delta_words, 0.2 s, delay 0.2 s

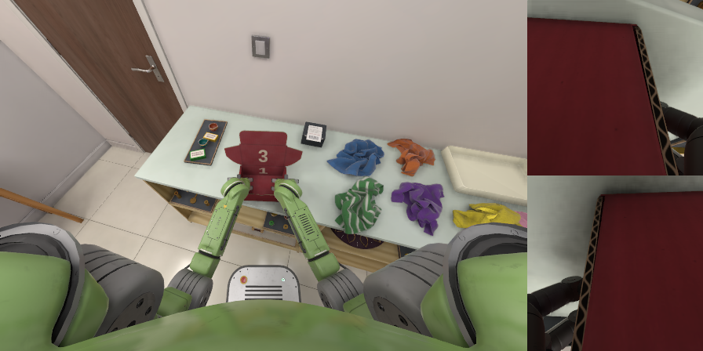R 99 731 422, 7 79 61, -100 3 7, 8, tips 18 -13 127, 18 12 127, -18 10 126, -18 -13 127. L -107 738 432, -3 79 61, -100 -4 -1, 4, tips 17 13 130, 18 -7 130, -18 -8 130, -18 12 130. Base. Head 0 57. Camera 759, 0 84 54, 100 0 0

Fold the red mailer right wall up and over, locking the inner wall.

R down 11 tipaway 0 close 3t500501500i500500501m500493495r500507497 L right 1 tipaway 0 close 4t501493496i500510494m500510494r500486491 B500500500 E500500
